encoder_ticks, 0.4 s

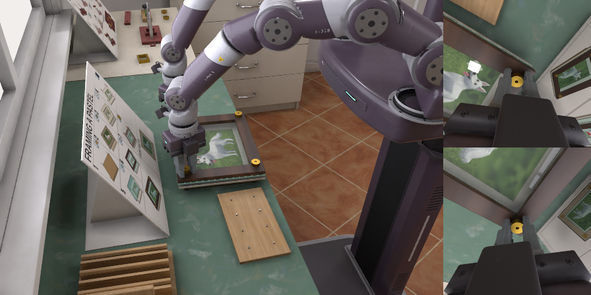R joints 6 54 29 67 0 30 -138, 516 -241 70, 0 0 -100, 75 66 0, 21. L joints -23 62 26 51 0 41 132, 527 -8 69, 0 0 -100, 95 32 0, 22. Torso joints 808. Base. Camera 620 822 792, -17 -77 -62, -98 21 1
2122,2658,2381,2809,2048,2391,477,21,1788,2757,2342,2628,2047,2512,3547,22,808,0,0,2048

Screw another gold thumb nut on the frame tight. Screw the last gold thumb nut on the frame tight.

2123,2653,2385,2814,2055,2380,1035,0,1787,2754,2343,2633,2045,2506,2995,0,808,0,0,2048
